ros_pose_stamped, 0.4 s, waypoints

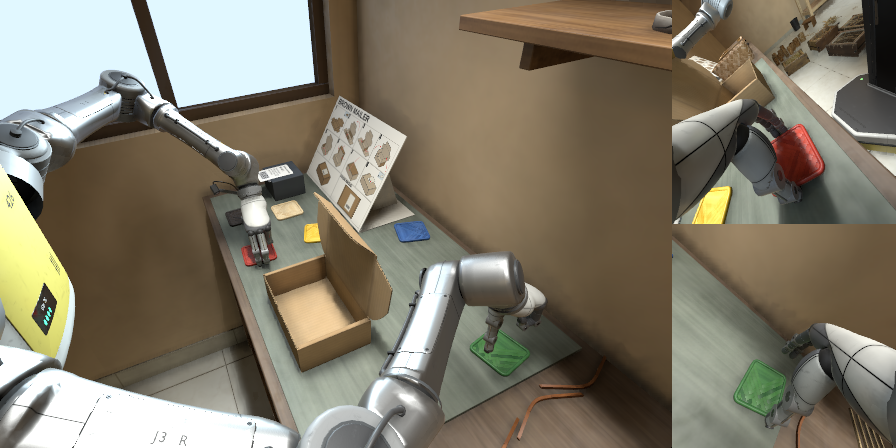R 827 -231 82, 1 0 -100, 99 15 1, 95, tips 10 -4 134, 26 107 136, 7 107 135, -11 43 72. L 482 307 23, 0 -2 -100, 6 100 -2, 84, tips 10 3 133, 26 -97 135, 7 -99 135, -11 -44 63. Base. Camera 362 -557 690, 31 76 -58, 91 -42 -6
right_pose: {position: {x: 0.8274, y: -0.2309, z: 0.0819}, orientation: {x: 0.651, y: 0.759, z: 0.003, w: 0.004}}
right_gripper: {position: 0.0952}
right_thumb: {thumb_x: 0.0096, thumb_y: -0.0045, thumb_z: 0.1340}
right_index: {index_x: 0.0258, index_y: 0.1068, index_z: 0.1358}
right_middle: {middle_x: 0.0068, middle_y: 0.1070, middle_z: 0.1354}
right_ring: {ring_x: -0.0107, ring_y: 0.0433, ring_z: 0.0716}
left_pose: {position: {x: 0.4816, y: 0.3073, z: 0.0234}, orientation: {x: 0.028, y: 1.000, z: -0.009, w: 0.002}}
left_gripper: {position: 0.0844}
left_thumb: {thumb_x: 0.0099, thumb_y: 0.0027, thumb_z: 0.1333}
left_index: {index_x: 0.0255, index_y: -0.0972, index_z: 0.1352}
left_middle: {middle_x: 0.0070, middle_y: -0.0988, middle_z: 0.1347}
left_ring: {ring_x: -0.0107, ring_y: -0.0443, ring_z: 0.0626}
base: {forward: 0.0000, left: 0.0000, turn_left: 0.000}

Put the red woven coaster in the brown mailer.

right_pose: {position: {x: 0.8277, y: -0.2308, z: 0.0816}, orientation: {x: 0.651, y: 0.759, z: 0.003, w: 0.004}}
right_gripper: {position: 0.0953}
right_thumb: {thumb_x: 0.0094, thumb_y: -0.0042, thumb_z: 0.1343}
right_index: {index_x: 0.0257, index_y: 0.1060, index_z: 0.1357}
right_middle: {middle_x: 0.0068, middle_y: 0.1065, middle_z: 0.1354}
right_ring: {ring_x: -0.0108, ring_y: 0.0434, ring_z: 0.0720}
left_pose: {position: {x: 0.4810, y: 0.3056, z: 0.0480}, orientation: {x: 0.028, y: 1.000, z: -0.013, w: 0.000}}
left_gripper: {position: 0.0685}
left_thumb: {thumb_x: 0.0099, thumb_y: -0.0133, thumb_z: 0.1343}
left_index: {index_x: 0.0252, index_y: -0.0909, index_z: 0.1352}
left_middle: {middle_x: 0.0072, middle_y: -0.0946, middle_z: 0.1347}
left_ring: {ring_x: -0.0107, ring_y: -0.0460, ring_z: 0.0607}
